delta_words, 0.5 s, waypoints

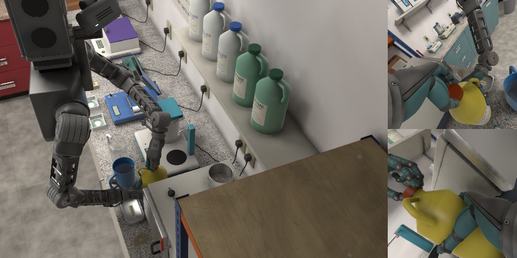R -162 1688 1279, 61 5 79, 79 -3 -61, 96, tips 18 -12 122, 24 115 117, 7 115 119, -10 115 117. L -160 1561 1280, 0 100 0, 21 0 98, 37, tips 12 -20 124, 26 -71 125, 6 -73 125, -11 -43 56. Base. Camera 1813, 1 72 70, 100 -2 0

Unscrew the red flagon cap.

R left 5 down 9 near 3 tipleft 1t495547501i496476506m498486502r500494502 L left 4 up 5 away 3 ccw 15 close 15t511449475i494529489m500527488r500500500 B500500500
